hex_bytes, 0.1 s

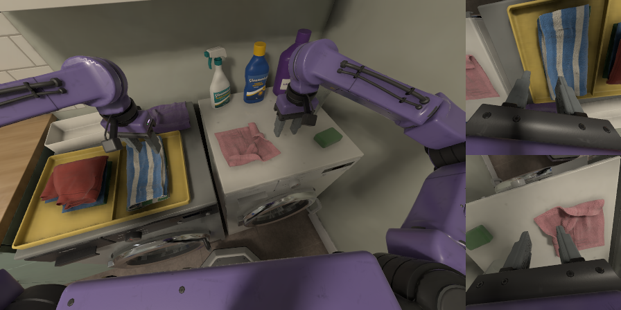R 165 383 364, 0 100 4, -98 0 -20, 44. L -244 378 292, 0 100 5, -100 -1 5, 44. Base. Head -5 55. Camera 561, 0 82 57, 100 0 0

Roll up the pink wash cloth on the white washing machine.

7E87FA81A7FC7FF78E7FC7D379D80E8057FF85592D800800800800800
